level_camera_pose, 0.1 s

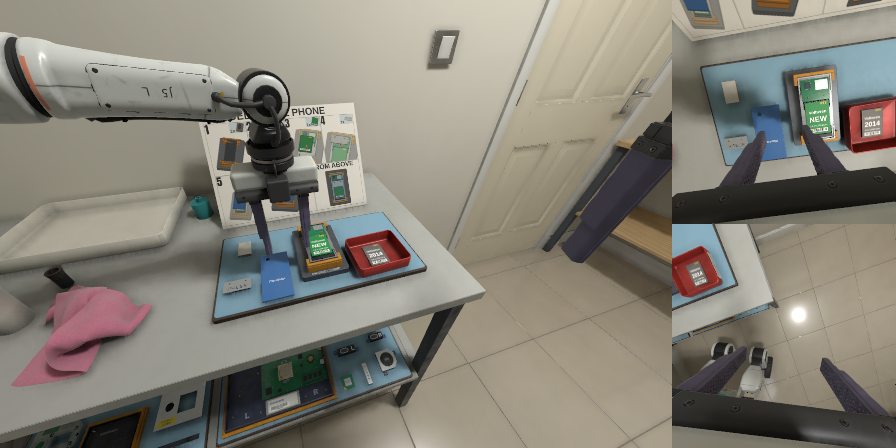R 337 178 175, 0 100 0, 98 0 -19, 128. L -97 311 343, 0 100 0, 96 0 29, 62. Base. Head 11 37. Camera 395, 0 61 79, 100 0 0
R584544294500600500598500481128 L476578336500600500596500529062 B500500500 E500500

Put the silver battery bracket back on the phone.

L464578329500600500596500529062
